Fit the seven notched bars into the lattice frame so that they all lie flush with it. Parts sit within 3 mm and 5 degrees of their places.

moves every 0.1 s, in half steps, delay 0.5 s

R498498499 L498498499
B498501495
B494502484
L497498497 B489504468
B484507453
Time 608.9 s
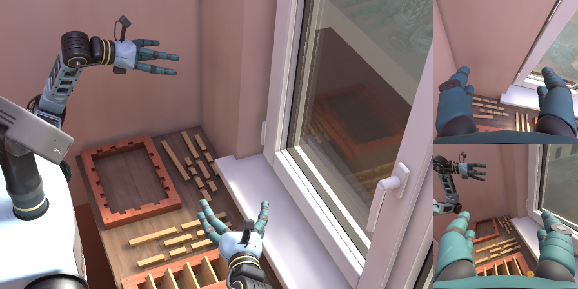C542 R514732459490507599599513509112t519434631i519566631m481566631r481434631e477782370 L472708566589532534542475413112t519566631i519434631m481434631r481566631e390756566

B480509442
B478510435
R498500499 B477511432
B477511433
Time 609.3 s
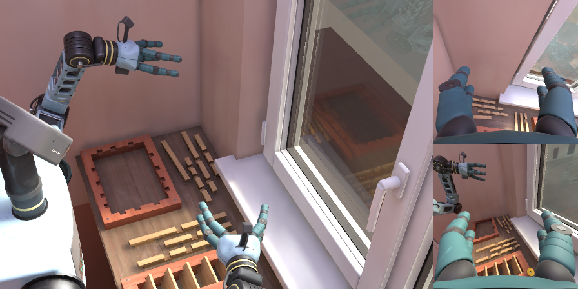C542 R513732456494507600599513505112t519434631i519566631m481566631r481434631e474782368 L475708564590532531539475412112t519566631i519434631m481434631r481566631e392756566

B479509438
B482508447
B486506459
B491504474
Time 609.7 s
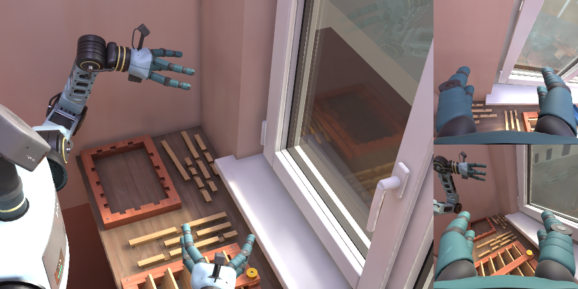C542 R503732437512507599598513487112t519434631i519566631m481566631r481434631e452782359 L486708550594532514522475406112t519566631i519434631m481434631r481566631e404756567

B497501489
hold
hold
hold
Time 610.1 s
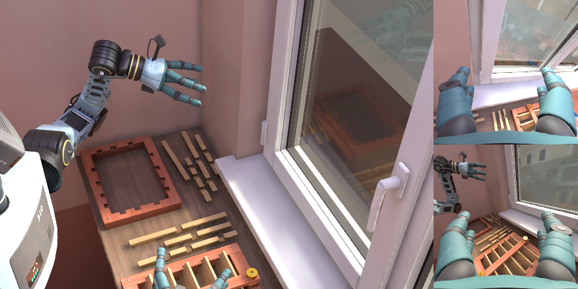C542 R491732421529507595594513470112t519434631i519566631m481566631r481434631e425782353 L494708536595532497505475403112t519566631i519434631m481434631r481566631e418756567

hold
hold
hold
hold
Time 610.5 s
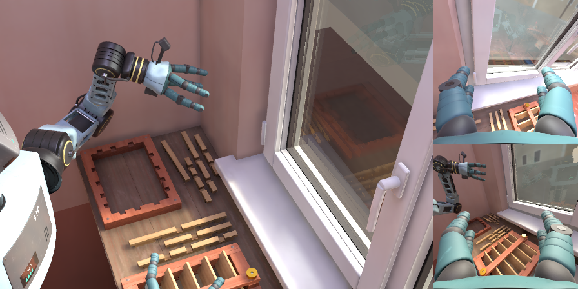C542 R490733418532507594593513467112t519434631i519566631m481566631r481434631e418782352 L496708533595532494502475403112t519566631i519434631m481434631r481566631e421756566

R498498499 L498498499
R498490499e500490500 L498490499e500490500
R496474499e500476500 L496474499e500476500
R498456499e502460500 L496456499e500458502
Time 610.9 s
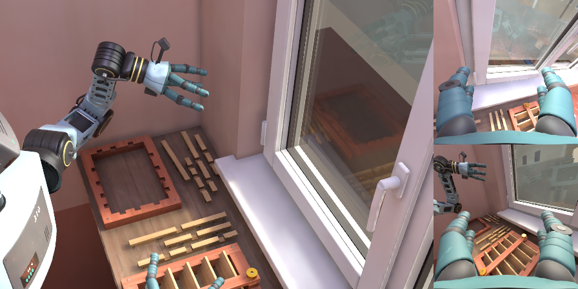C542 R489732418532507594593513467112t519434631i519566631m481566631r481434631e418782352 L496708533595532494502475403112t519566631i519434631m481434631r481566631e421756566

R498442499e506448499 L498442499e503442503
R498438499e506444499 L498436499e503436503
R498442499e504446499 L498440499e500440502
R498448499e500448500 L498446499e500448500
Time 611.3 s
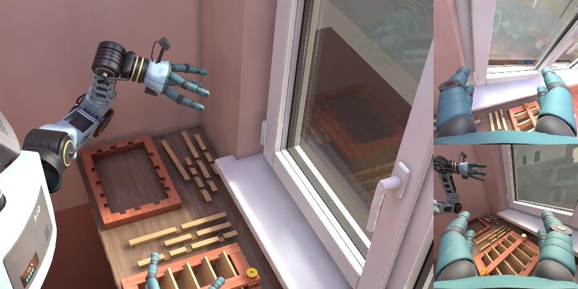C542 R489731418532507594593513467112t519434631i519566631m481566631r481434631e418781352 L496707533595532494502475403112t519566631i519434631m481434631r481566631e421756566

R498448499e500450500 L498448499e500450500
R498450499e498450500 L498450499e500452500
R498460499e495454503 L498460499e497462497
R498476499e493470504 L496476499e497478495
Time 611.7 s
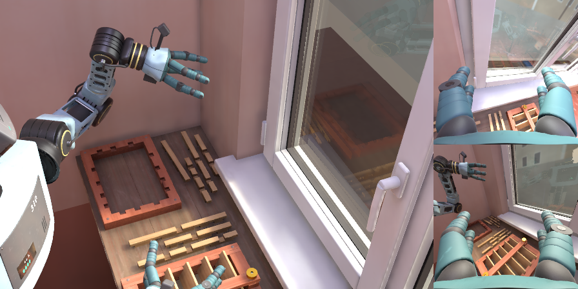C542 R489722418532507594593513467112t519434631i519566631m481566631r481434631e419773352 L496697533595532494502475403112t519566631i519434631m481434631r481566631e422747567

hold
hold
hold
hold
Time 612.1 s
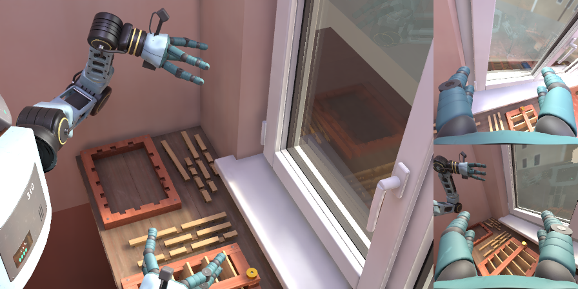C542 R489713418532507594593513467112t519434631i519566631m481566631r481434631e419764352 L496688533595532494502475403112t519566631i519434631m481434631r481566631e422738567

L500500492498502500500
L504506476490508501500
L510514450478520504500e494504500
L515524422461530508500e486508502
L514534393441540513500e483512498
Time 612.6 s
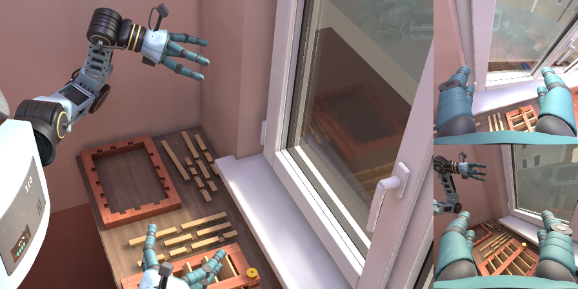C542 R490711418532507594593513467112t519434631i519566631m481566631r481434631e418760352 L496686533595532494502475403112t519566631i519434631m481434631r481566631e421735566

L506538370421548520500e480518495
L495534359399554532500e476522494
L482522360376554547500e469522493
L478504375355548562500e463524493
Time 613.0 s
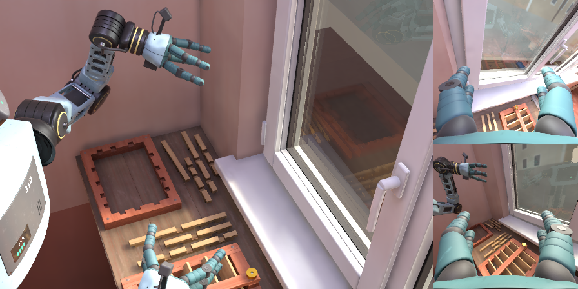C542 R489711418532507594593513467112t519434631i519566631m481566631r481434631e418760352 L498688527593532485496467406112t519566631i519434631m481434631r481566631e421736566

L483488409335540580500e458524490
L504480458320530596500e450524490
L536490513308516612500e446520491
L574526570303500623500e442516490
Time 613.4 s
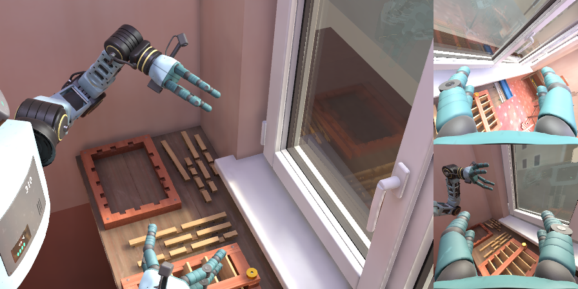C542 R490711418532507594593513467112t519434631i519566631m481566631r481434631e419760352 L499695504579527445481425437112t519566631i519434631m481434631r481566631e418738566

L598586617301482634500
L603662651307464639500
L580738665317446638500
L534786663334430632500e437498489
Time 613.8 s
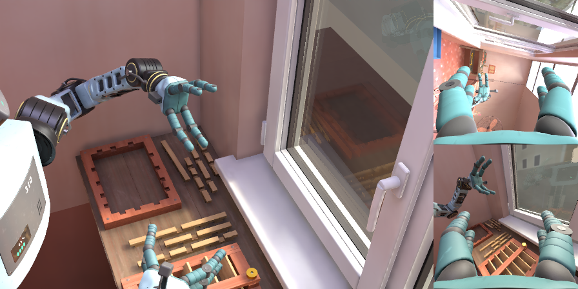C542 R489711418532507594593513467112t519434631i519566631m481566631r481434631e418760352 L497692489558487420522407531112t519566631i519434631m481434631r481566631e411742565

L480788654357418619500e441496488
L432754637384410602500e445496487
L399712615409412588500e452502481
L383674584427420577500e458504482
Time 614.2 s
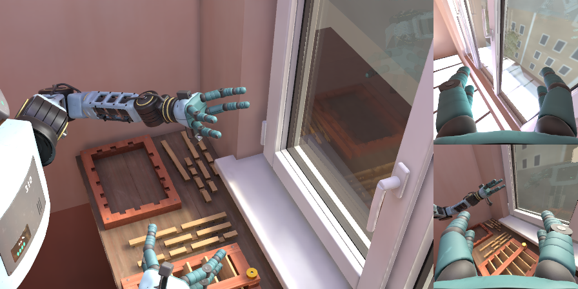C542 R490711418532507594593513467112t519434631i519566631m481566631r481434631e418760352 L514708510587470461546524585112t519566631i519434631m481434631r481566631e400744563

L383642557443432566500e466504482
L391612534456444555500e476502486
L411580517470458543500
L438550508481472530500
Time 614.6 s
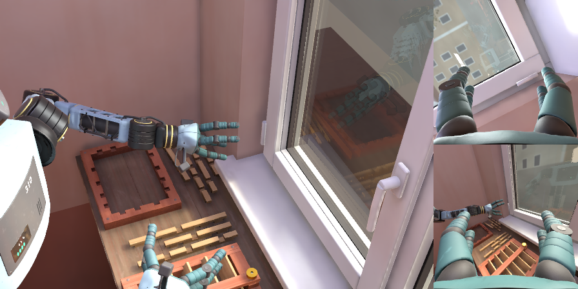C542 R489711418532507594593513467112t519434631i519566631m481566631r481434631e418760352 L511756537596525513472589536112t519566631i519434631m481434631r481566631e389744560

L466524503
L484510502496494507500
hold
hold
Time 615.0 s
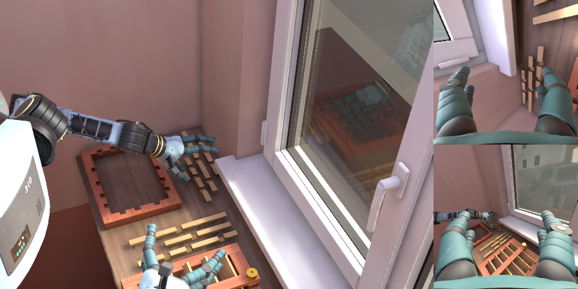C542 R489711418532507594593513467112t519434631i519566631m481566631r481434631e419760352 L492781548570565530435575488112t519566631i519434631m481434631r481566631e381745556

hold
hold
hold
L498498499
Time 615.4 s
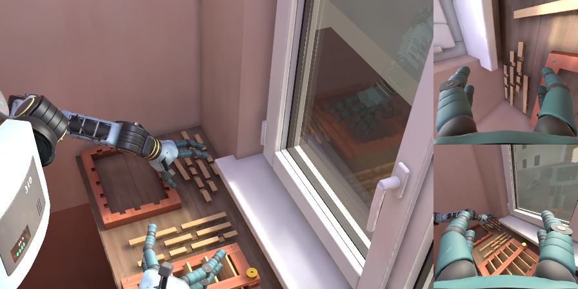C542 R490711418532507594593513467112t519434631i519566631m481566631r481434631e419760352 L486786548560573532430568477112t519566631i519434631m481434631r481566631e380745555

hold
L498496499
hold
L498498499
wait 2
L505510503494500510500t500490500i500510500m500510500r500490500
L513522509489500519500t500488500i500512500m500512500r500488500
L522530513485500529500t500489500i500511500m500511500r500489500
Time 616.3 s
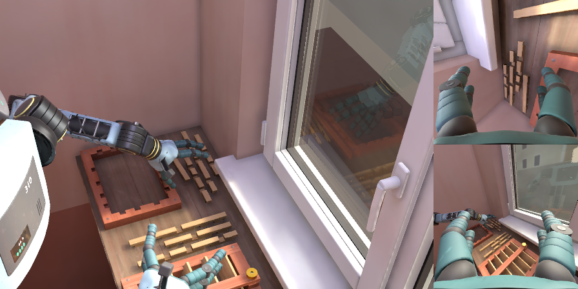C542 R489711418532507594593513467112t519434631i519566631m481566631r481434631e419760352 L486786548560573532430568477112t519566631i519434631m481434631r481566631e380745555

R498500500 L524534514482500534500t500489500i500511500m500511500r500489500
L524534514480500534500t500489500i500511500m500511500r500489500
L524536514480500534500t500489500i500511500m500511500r500489500
L524536514480500534500t500489500i500511500m500510500r500489500e579478527
L524542514480500534500t500489500i500511500m500511500r500489500
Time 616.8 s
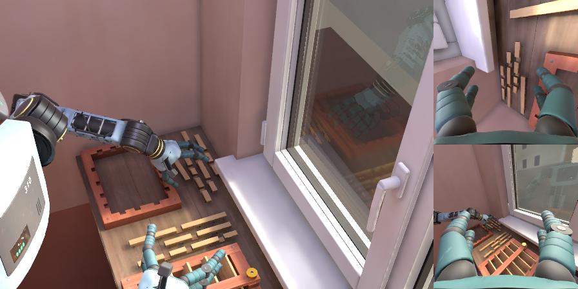C542 R489711418532507594593513467112t519434631i519566631m481566631r481434631e419760352 L487789549555579529425561475096t519556631i519443632m481443632r481557631e383745557

L524548514480500534500t500489500i500511500m500511500r500489500
L524556514481500532500t500488500i500511500m500511500r500489500
L518554512486500524500t500488500i500512500m500512500r500488500
L508546508t500488499i500512499m500512499r500488499
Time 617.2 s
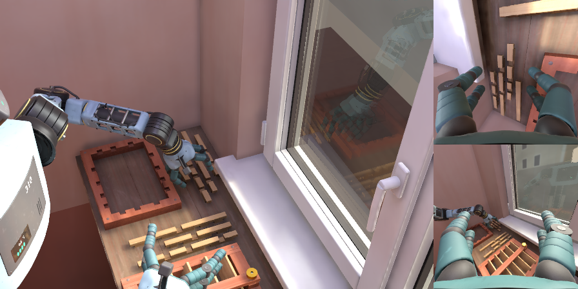C542 R489711418532507594593513467112t519434631i519566631m481566631r481434631e418760352 L491796552537591519414541468071t519543631i519456632m481456632r481545631e396744562

L500530502497500505500t500494499i500511499m500512499r500488499
L500520500499500502500t500496500i500506500m500506500r500494500
Lt500499500i500501500m500501500r500499500
Lt500493498i500509497m500508497r500492497
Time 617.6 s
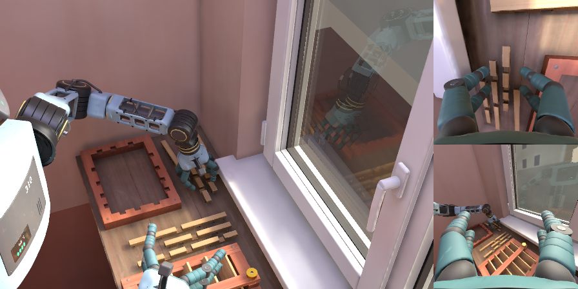C542 R490711418532507594593513467112t519434631i519566631m481566631r481434631e418760352 L496805554517598508408519465044t519528632i519468632m481468632r481532632e410741565

L498498499t500488495i500518493m500518493r500482493
Lt500487495i500520492m500520492r500480492
Lt500506502i500495502m500495502r500505502
Lt500510504i500488505m500488505
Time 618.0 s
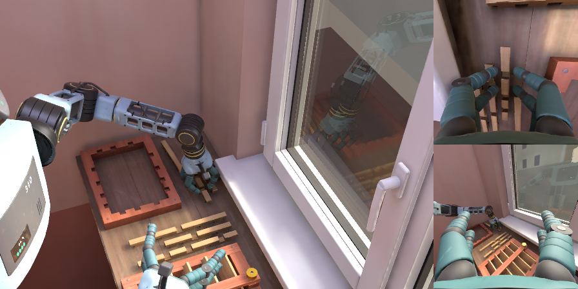C542 R489711418532507594593513467112t519434631i519566631m481566631r481434631e418760352 L496811555513599505408514464024t519519631i519480631m481480631r481521631e415742564

hold
Lr500505502
L498506500
L498514500
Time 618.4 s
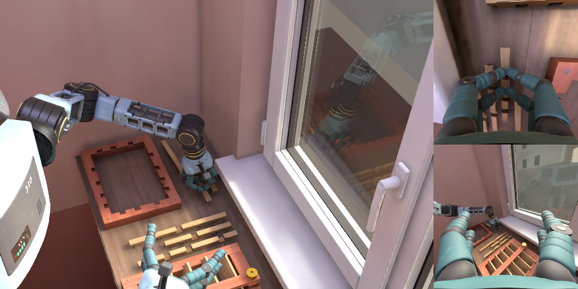C542 R489711418532507594593513467112t519434631i519566631m481566631r481434631e418760352 L496811555513599505408514464000t519508627i519495626m481494626r481507626e415742564

L498520500
L498522499500502500500
L498518499
L498514499498500500500
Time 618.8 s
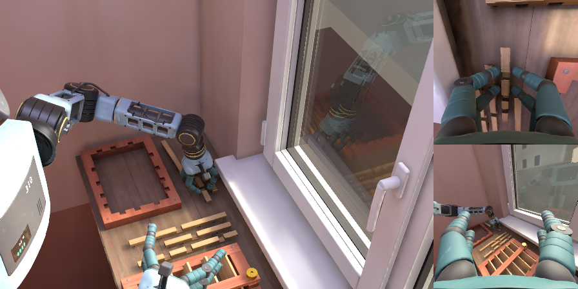C542 R489711418532507594593513467112t519434631i519566631m481566631r481434631e418760352 L496811555513599505408514464019t519518631i519482631m481482631r481518631e415742564

L498506499495500512500
L498498499493500520500
L496494499493500520500
L491494496494500516500
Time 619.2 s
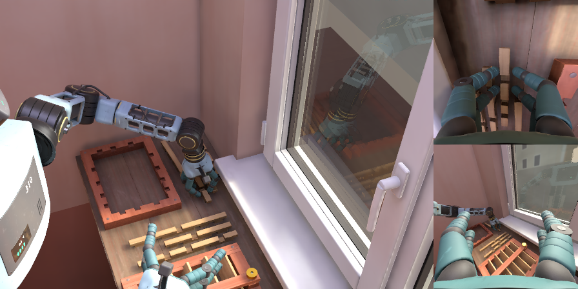C542 R489711418532507594593513467112t519434631i519566631m481566631r481434631e418760352 L496815555513599505407514465020t519518631i519482631m481482631r481518631e415744563

hold
hold
hold
hold
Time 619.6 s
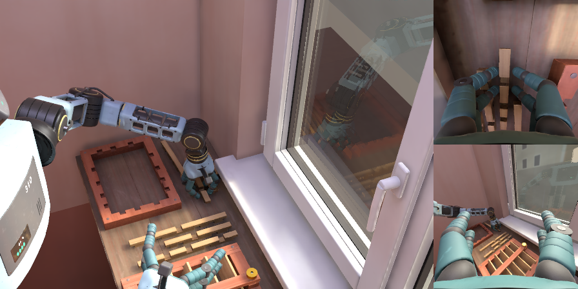C542 R489711418532507594593513467112t519434631i519566631m481566631r481434631e418760352 L496816555505600502407506465020t519518631i519482631m481481631r481518631e418745562

hold
L498500499500506500500t500496500i500505500m500505500r500495500
L498500499500510500500
Lt500495500i500505500m500505500r500495500
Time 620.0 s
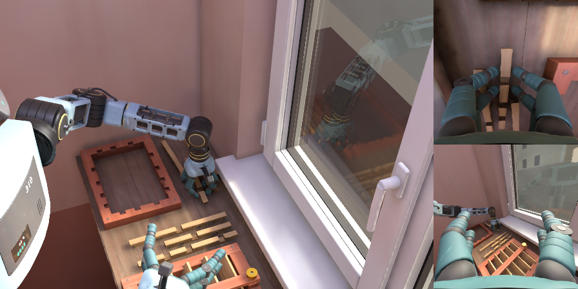C542 R489711418532507594593513467112t519434631i519566631m481566631r481434631e418760352 L495816554500600500406500465020t519518631i519482631m481481631r481518631e420745561

Lt500500501i500505500m500501500r500495500
L498498499500502500500t500494497i500510496m500510496r500490496
Lt500482491i500528485m500528485r500473485
Lt500471483i500540471m500541471r500461471
L496492499t500471481i500542466m500543466r500459467
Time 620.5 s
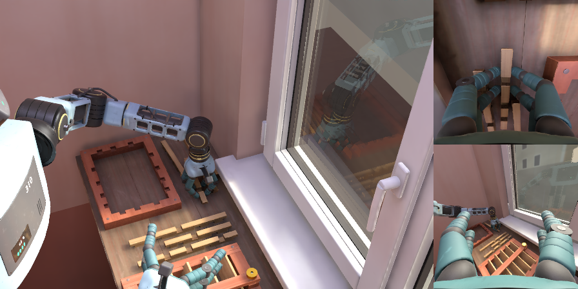C542 R489711418532507594593513467112t519434631i519566631m481566631r481434631e418760352 L495816554500600500405500468014t519515631i519485631m481484631r481515631e420745561

L484474494t500471482r500459467
L466454488i500542465m500543465
L447436485
L432428485
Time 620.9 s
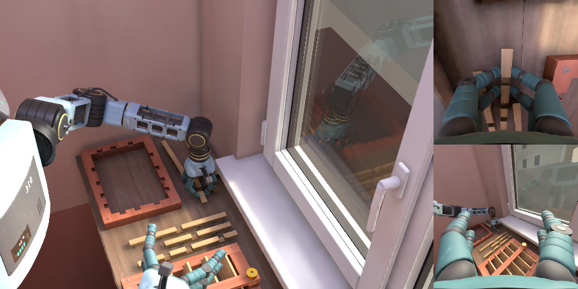C542 R489711418532507594593513467112t519434631i519566631m481566631r481434631e418760352 L495816554500600500405500469010t519513630i519487631m481486631r481512630e420745562

L423430499
L423438522
L438452557
L458468585500498502500
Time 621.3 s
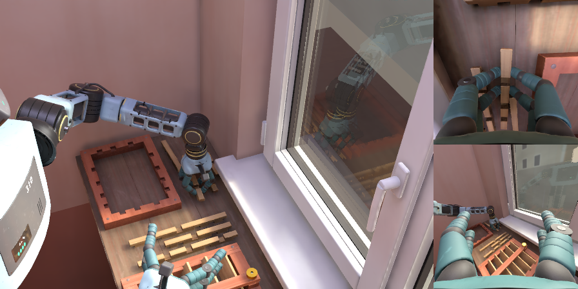C542 R490711418532507594593513467112t519434631i519566631m481566631r481434631e418760352 L492811553500600500405500469009t519512629i519488631m481487631r481512630e418742563

L477482603500496502500
L487490609502492501500
L488492606502482501500
L481494594502468500500
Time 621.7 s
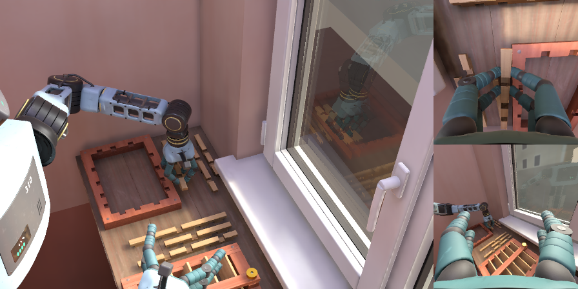C542 R489711418532507594593513467112t519434631i519566631m481566631r481434631e418760352 L479799554501600499405501469009t519512629i519488631m481487631r481512630e405738567

L464496544502446500500
L446500489502428500500
L438502444502418500500e438534467
L438502421502414500500e437532463
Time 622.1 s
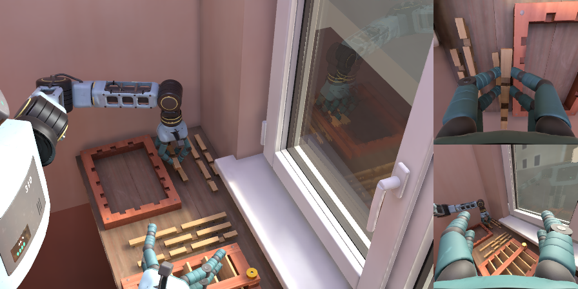C542 R489711418532507594593513467112t519434631i519566631m481566631r481434631e418760352 L476796572500600499406500466009t519512629i519488631m481487631r481512630e399738566

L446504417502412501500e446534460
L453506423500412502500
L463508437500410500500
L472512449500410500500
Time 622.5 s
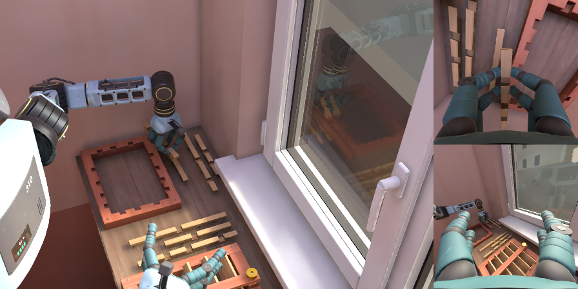C542 R489711418532507594593513467112t519434631i519566631m481566631r481434631e418760352 L469796578501600500422500437009t519512629i519488631m481487631r481512630e395741564

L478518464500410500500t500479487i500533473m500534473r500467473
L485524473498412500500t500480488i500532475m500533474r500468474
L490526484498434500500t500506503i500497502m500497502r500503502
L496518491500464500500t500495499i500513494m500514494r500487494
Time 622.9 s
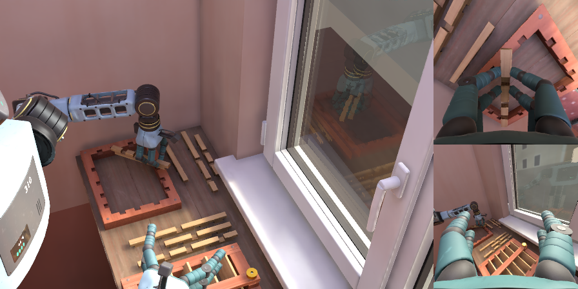C542 R489711418532507594593513467112t519434631i519566631m481566631r481434631e418760352 L460797565500600502465502406000t519506627i519496627m481495627r481505627e385747557

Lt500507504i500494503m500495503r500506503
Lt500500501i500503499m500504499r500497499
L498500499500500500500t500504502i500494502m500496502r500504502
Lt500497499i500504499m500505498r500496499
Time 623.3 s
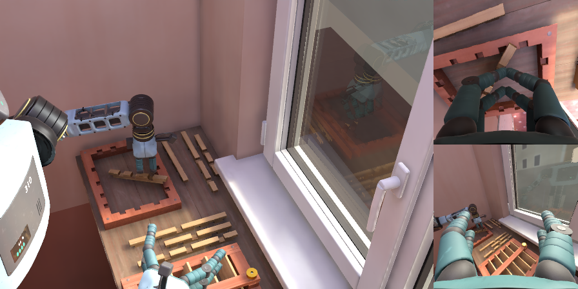C542 R489711418532507594593513467112t519434631i519566631m481566631r481434631e418760352 L457800558500600501518501402000t519506627i519496627m481495628r481504627e382754549

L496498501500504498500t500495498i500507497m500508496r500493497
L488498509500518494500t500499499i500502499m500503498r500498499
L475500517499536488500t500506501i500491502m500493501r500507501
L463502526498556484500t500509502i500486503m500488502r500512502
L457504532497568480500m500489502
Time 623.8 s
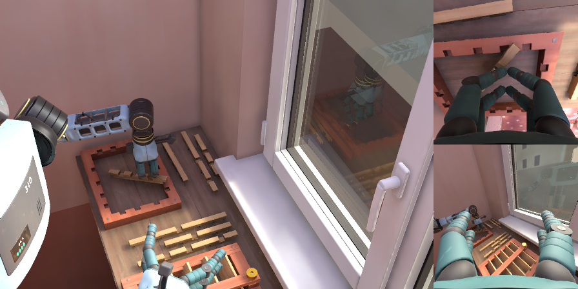C542 R489711418532507594593513467112t519434631i519566631m481566631r481434631e418760352 L456802558499600502528502404001t519511630i519494629m481492630r481508630e382757546

L456508536499568480500t500505501i500492501e446486466
L461512533499560480500t500502500e462504456
L471518524500546485500e479514458
L479520514499532490500e488514470
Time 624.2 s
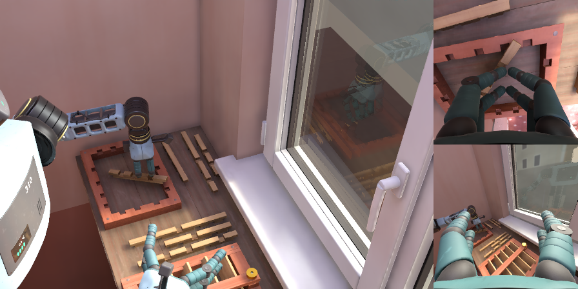C542 R490711418532507594593513467112t519434631i519566631m481566631r481434631e418760352 L454802560504600501514500401004t519512630i519492630m481491630r481510630e378755546

L489516505
L494510501
hold
hold
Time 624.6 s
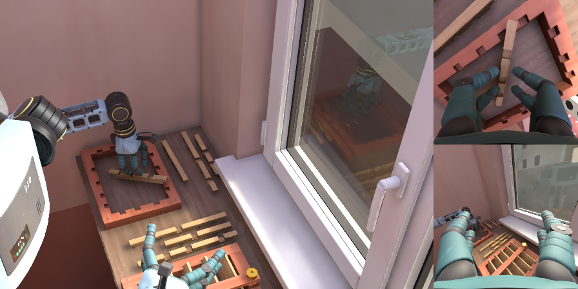C542 R489711418532507594593513467112t519434631i519566631m481566631r481434631e419760352 L448804565515599495476499403020t519518631i519482631m481482631r481518631e369752541

hold
L500508500500502500500
L500518500
L500524500
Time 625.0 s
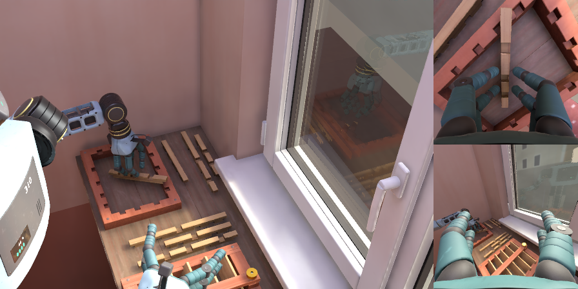C542 R489711418532507594593513467112t519434631i519566631m481566631r481434631e419760352 L446807567518598493466500406021t519518631i519481631m481482631r481518631e367754537

L498526500
L498522499
L498518500
hold
hold
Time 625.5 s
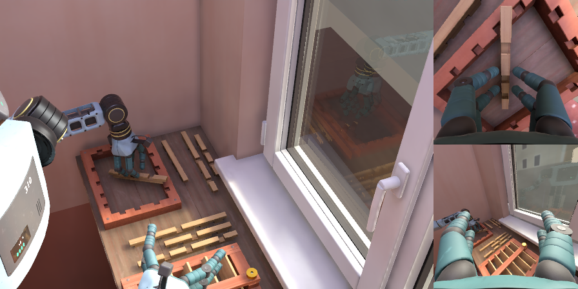C542 R489711418532507594593513467112t519434631i519566631m481566631r481434631e419760352 L446808567518598493465500406021t519518631i519481631m481482631r481518631e368754537

hold
hold
L498500499t500495500i500505500m500505500r500495500
hold
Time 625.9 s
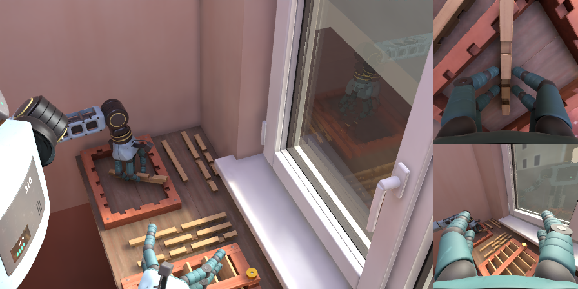C542 R489711418532507594593513467112t519434631i519566631m481566631r481434631e419760352 L446812567518598493465500406021t519518631i519481631m481482631r481518631e368755536

Lt500495500i500505500m500505500r500495500
Lt500499500i500505500m500501500
L500496498t500488495i500518492m500518492r500482492
L500492498t500477488i500534479m500534479r500466479
L498474499502498501500t500471482i500541469m500541469r500459469
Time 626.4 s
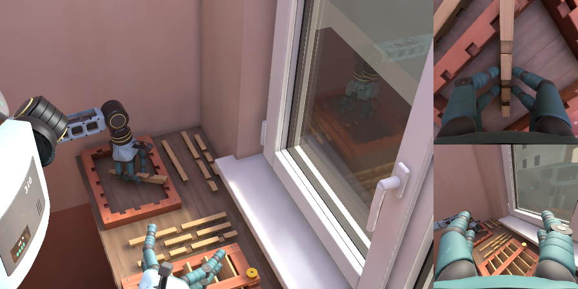C542 R489711418532507594593513467112t519434631i519566631m481566631r481434631e419760352 L446813567518598493465500406016t519516631i519483631m481484631r481516631e368755536

L497454495503490503500t500473483i500539471m500540471r500461471
L495446474502462510500i500540470m500540470r500461471
L494450452504432517500t500472483i500541468m500542468r500460469
L491468434504412524500t500471482i500542466m500543466r500459467
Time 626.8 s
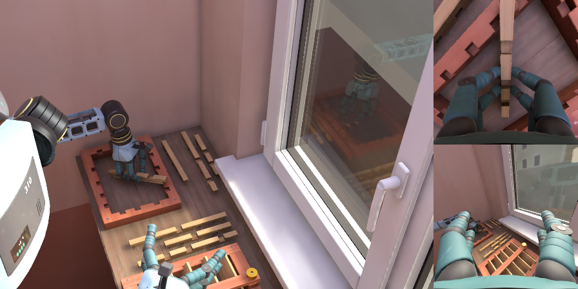C542 R489711418532507594593513467112t519434631i519566631m481566631r481434631e419760352 L446813567518598493465500406010t519513631i519487631m481486631r481513631e368755536

L490486428502406524500
L492506444499422521500
L495520464498446515500i500543465m500543465r500458466
L496524485498472509500
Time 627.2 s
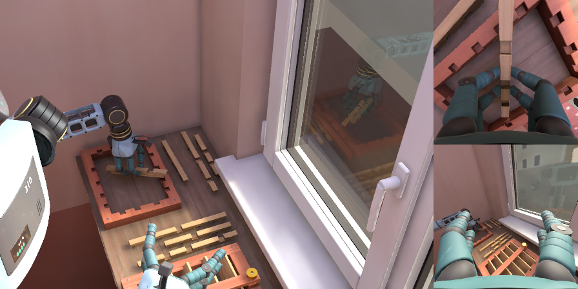C542 R489711418532507594593513467112t519434631i519566631m481566631r481434631e419760352 L446806564515599497477500403009t519512630i519487631m481487631r481512630e368755536

L499520494
L498514499
L498508499
hold
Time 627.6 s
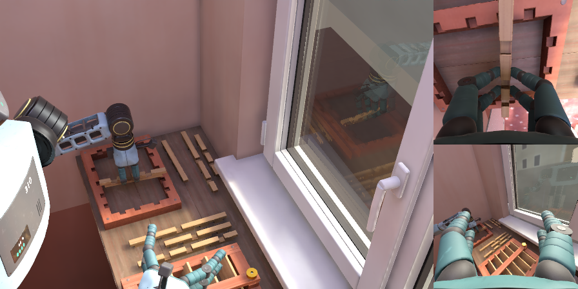C542 R489711418532507594593513467112t519434631i519566631m481566631r481434631e419760352 L444804554501600502528502404009t519512630i519487631m481487631r481512630e371761530

hold
hold
L498502500500498498500
L498504500
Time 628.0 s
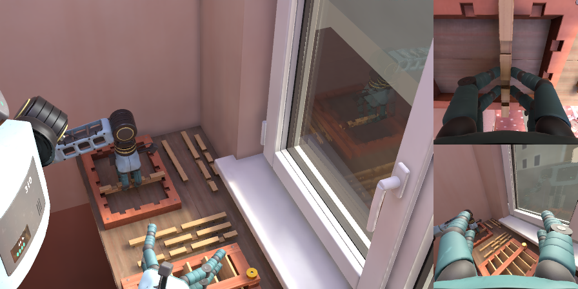C542 R489711418532507594593513467112t519434631i519566631m481566631r481434631e419760352 L444807553498600502536502407009t519512630i519487631m481487631r481512630e373763529

L498506500
L498508500
L498510500
L498512500
L498512500
L498512499
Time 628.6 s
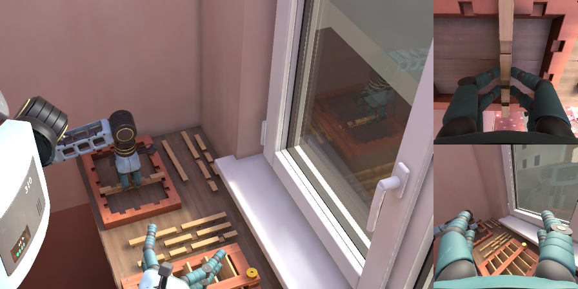C542 R489711418532507594593513467112t519434631i519566631m481566631r481434631e419760352 L444808553499600502536502407009t519512630i519487631m481487631r481512630e372763528

L498512499
L498512499
L498512500
L498512500
